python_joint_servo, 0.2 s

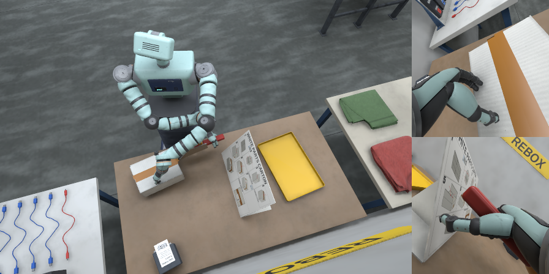R joints 74 -14 -89 75 21 -93 129, 380 285 125, 45 29 -84, 79 30 53, 10, tips 73 11 85, 17 33 58, 4 35 59. L joints 91 22 -86 62 106 -66 39, 558 -33 137, -25 14 -96, -74 61 29, 60, tips 13 -3 104, 18 -77 106, 3 -74 105. Torso joints 262. Base. Camera 957 247 1480, -43 -2 -90, 1 100 -2
right.servo_j([1.294, -0.240, -1.546, 1.314, 0.363, -1.620, 2.249])
right.gripper.move(0.010)
right.move_thumb(0.073, 0.011, 0.085)
right.move_index(0.017, 0.033, 0.058)
right.move_middle(0.004, 0.035, 0.059)
left.servo_j([1.586, 0.385, -1.497, 1.081, 1.852, -1.156, 0.686])
left.gripper.move(0.060)
left.move_thumb(0.013, -0.003, 0.104)
left.move_index(0.018, -0.077, 0.106)
left.move_middle(0.003, -0.074, 0.105)
torso.move(0.262)
base.move(0.000, 0.000, 0.000)

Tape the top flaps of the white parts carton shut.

right.servo_j([1.311, -0.206, -1.553, 1.353, 0.344, -1.553, 2.241])
right.gripper.move(0.011)
right.move_thumb(0.072, 0.012, 0.086)
right.move_index(0.018, 0.035, 0.052)
right.move_middle(0.004, 0.036, 0.054)
left.servo_j([1.576, 0.367, -1.499, 1.047, 1.873, -1.173, 0.667])
left.gripper.move(0.066)
left.move_index(0.019, -0.080, 0.105)
left.move_middle(0.003, -0.084, 0.106)
